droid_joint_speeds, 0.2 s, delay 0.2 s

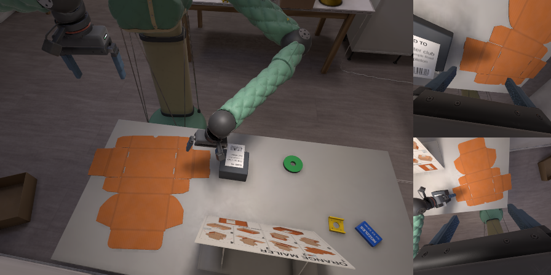R joints 101 24 -86 99 -79 96 -104, 739 43 552, 0 0 -100, 0 -100 0, 110. L joints 48 54 -59 101 85 -81 44, 733 302 169, -10 -33 -94, 12 -94 32, 110. Torso joints 875. Base. Camera 1217 360 959, -57 -5 -82, -5 100 -3

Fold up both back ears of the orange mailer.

[0.01, 0.00, 0.00, 0.00, 0.01, 0.01, 0.00, 0.00, 0.33, -0.09, -0.40, -0.06, -0.06, 0.05, 0.09, 0.00, -0.005, 0.000, 0.000, 0.00]
